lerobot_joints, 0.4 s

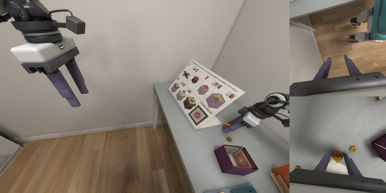R joints 98 61 -123 74 -70 57 140, 527 -440 802, 14 15 -98, -71 70 0, 56. L joints 116 57 -82 111 -65 111 -20, 370 260 1101, 0 0 -100, -98 -18 0, 54. Torso joints 336. Base. Camera 154 11 1314, 75 10 -65, 13 -99 0
{"right_j1.pos": 97.7, "right_j2.pos": 61.0, "right_j3.pos": -122.6, "right_j4.pos": 74.0, "right_j5.pos": -70.0, "right_j6.pos": 57.3, "right_j7.pos": 139.9, "right_grip.pos": 44, "left_j1.pos": 115.6, "left_j2.pos": 57.1, "left_j3.pos": -82.3, "left_j4.pos": 111.4, "left_j5.pos": -65.0, "left_j6.pos": 111.2, "left_j7.pos": -19.6, "left_grip.pos": 43, "t1.pos": 336.3, "forward.pos": 0.0, "left.pos": 0.0, "turn_left.pos": 0.0}

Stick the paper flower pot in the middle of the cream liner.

{"right_j1.pos": 97.7, "right_j2.pos": 61.0, "right_j3.pos": -122.6, "right_j4.pos": 74.0, "right_j5.pos": -70.0, "right_j6.pos": 57.3, "right_j7.pos": 139.9, "right_grip.pos": 27, "left_j1.pos": 115.6, "left_j2.pos": 57.1, "left_j3.pos": -82.3, "left_j4.pos": 111.3, "left_j5.pos": -65.0, "left_j6.pos": 111.2, "left_j7.pos": -19.6, "left_grip.pos": 43, "t1.pos": 336.3, "forward.pos": -0.2, "left.pos": 0.0, "turn_left.pos": 0.0}
